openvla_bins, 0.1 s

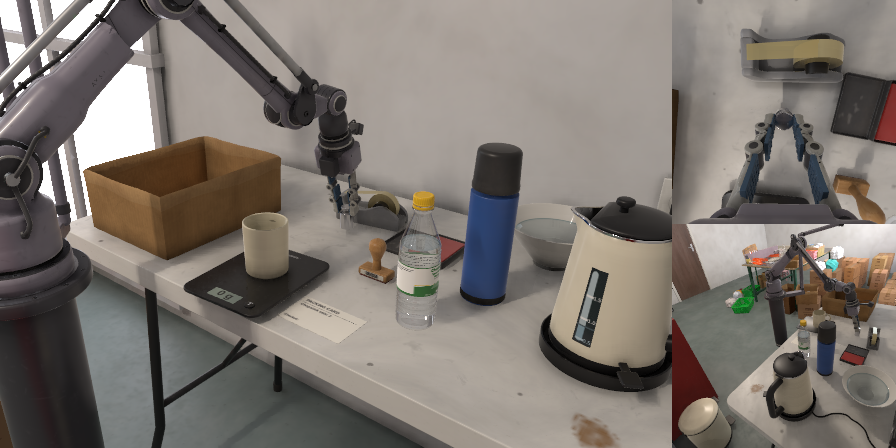R 20 -41 1230, 13 76 63, 88 20 -43, 24. Camera 535, 1 -91 -41

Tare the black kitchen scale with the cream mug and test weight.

123 118 117 128 127 130 30
